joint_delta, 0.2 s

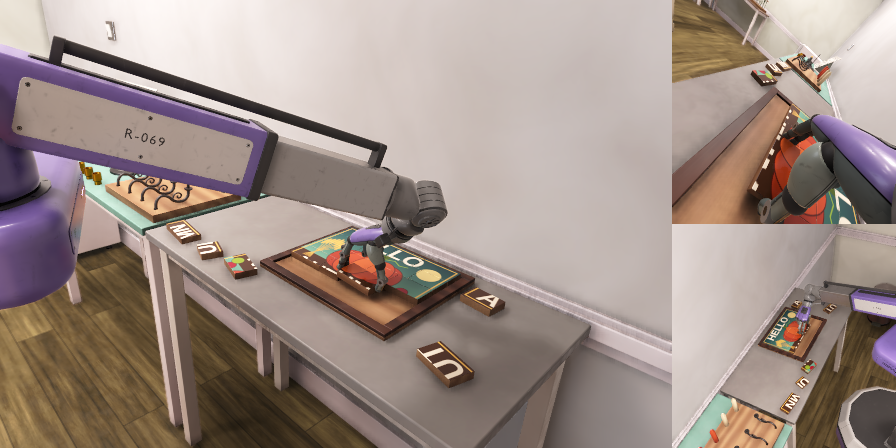R joints -3 70 196 39 -87 -117, 624 145 768, -3 8 -100, -36 93 8, 86, tips 14 -1 122, 24 100 120, 6 99 123, -8 29 64, -17 31 56. Torso joints 692. Base. Camera 230 -632 1258, 36 84 -40, 92 -39 2

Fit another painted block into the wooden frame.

R504493509517492493485t501511501i500496501m499491500r500500499l501500501 B500500500
